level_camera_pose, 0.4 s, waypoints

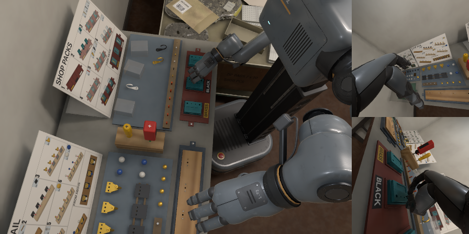R 134 1063 599, -50 87 4, -58 -30 -76, 0, tips 18 38 107, 24 52 108, 6 44 67, -13 41 60. L 120 540 43, 0 100 0, 94 0 34, 96, tips 17 13 122, 29 -106 123, 6 -107 125, -18 -107 121. Base. Camera 1097, 5 93 36, 100 -6 0
R534766400450587504442470424000t500500500i500500500m500500500r500500500 L530635261500600500594500534096t500500500i500500500m500500500r500500500 B500500500

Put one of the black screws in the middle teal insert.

R534767400450586505442471424000t501504498i500498499m500501498r500501498
